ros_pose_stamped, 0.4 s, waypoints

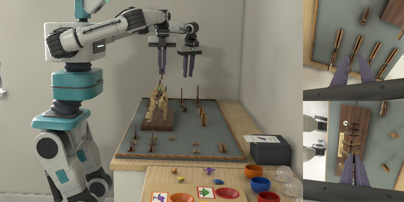R 422 97 245, 1 0 -100, 100 7 1, 5. L 534 391 195, -6 17 -98, -85 -52 -4, 24. Base. Camera 612 -1636 466, -13 97 -20, 99 14 1
right_pose: {position: {x: 0.4225, y: 0.0972, z: 0.2451}, orientation: {x: 0.682, y: 0.732, z: 0.000, w: 0.003}}
right_gripper: {position: 0.0049}
left_pose: {position: {x: 0.5341, y: 0.3911, z: 0.1950}, orientation: {x: -0.869, y: 0.486, z: 0.069, w: 0.060}}
left_gripper: {position: 0.0236}
base: {forward: 0.0000, left: 0.0000, turn_left: 0.000}

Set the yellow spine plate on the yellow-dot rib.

right_pose: {position: {x: 0.4102, y: 0.1153, z: 0.2258}, orientation: {x: 0.681, y: 0.732, z: 0.002, w: 0.001}}
right_gripper: {position: 0.0000}
left_pose: {position: {x: 0.5686, y: 0.4770, z: 0.1697}, orientation: {x: -0.781, y: 0.613, z: 0.088, w: 0.082}}
